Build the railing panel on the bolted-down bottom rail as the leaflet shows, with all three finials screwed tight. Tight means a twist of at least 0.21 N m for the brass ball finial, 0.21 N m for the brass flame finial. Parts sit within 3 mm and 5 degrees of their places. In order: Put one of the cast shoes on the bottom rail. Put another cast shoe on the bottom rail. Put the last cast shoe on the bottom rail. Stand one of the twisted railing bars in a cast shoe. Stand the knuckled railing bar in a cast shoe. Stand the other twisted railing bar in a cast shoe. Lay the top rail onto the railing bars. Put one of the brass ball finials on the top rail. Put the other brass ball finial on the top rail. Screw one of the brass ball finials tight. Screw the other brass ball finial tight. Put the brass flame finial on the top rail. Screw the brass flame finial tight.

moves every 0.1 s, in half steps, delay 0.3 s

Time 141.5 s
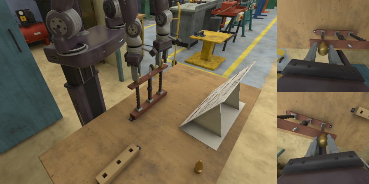C537 R492599407500600500474500404031e473474407 L528598443500600500422500437039e505478461

R497500501501508498500 L497498501500508500500
R497500501501546498500 L497498501500546500500
R497500501500588500500 L499498502500588500500
R499500502500606500500 L499498502500606500500
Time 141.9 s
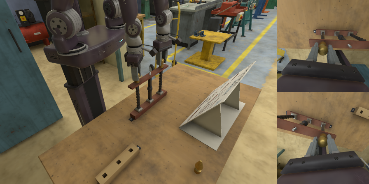C537 R492599407500600500471500404031e473474407 L528598443500600500421500439031e505478461

R499500502501608498500 L499498502498608499500
R499500502503608499500 L497498501498608499500
R499500502503608499500 L497498501500608500500e505500498
R499500502501608498500 L499498502500608500500
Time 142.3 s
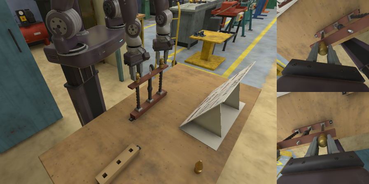C537 R492599406500600499414500449031e473474408 L528598443500600500400500508031e505478461

R499500502501608498500 L499498502500608500500
R499500502501608498500 L499498502500608500500
R499500502501610498500 L499498502500610500500
R499500502503610499500 L499498502500610500500
